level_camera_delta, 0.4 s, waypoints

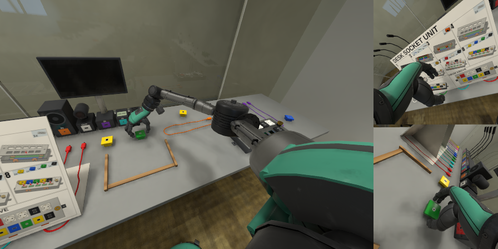R -193 446 457, 0 100 1, -90 0 -44, 55, tips 15 12 125, 23 82 126, 6 82 125, -10 40 66, -22 39 59. L -463 283 14, 0 100 -2, 59 -2 -81, 55, tips 15 -12 125, 24 -82 125, 6 -82 125, -10 -40 66, -21 -39 60. Base. Head -36 32. Camera 1277, 6 63 77, 100 -9 0

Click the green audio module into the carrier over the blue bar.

R500504499500500500483t501510500i500492500m500492500r500500500l500500499 L500500500500500500501t500500500i500499500m500500500r500500500l500500499 B500500500
